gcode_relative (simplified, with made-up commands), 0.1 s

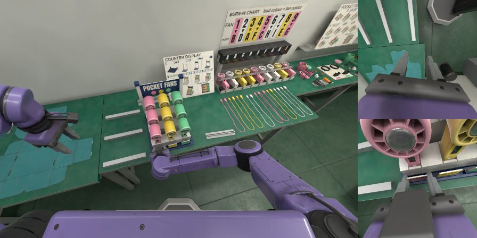R 428 109 41, 68 18 -71, 26 -97 0, 49. L 329 380 324, 0 0 -100, -100 0 0, 46. Base. Head 0 54. Camera 122 0 761, 58 0 -81, 0 -100 0

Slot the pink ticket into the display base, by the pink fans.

T1 G91 G1 X0.0 Y0.0 Z0.0 A0.0 B0.0 C0.0 S38.8
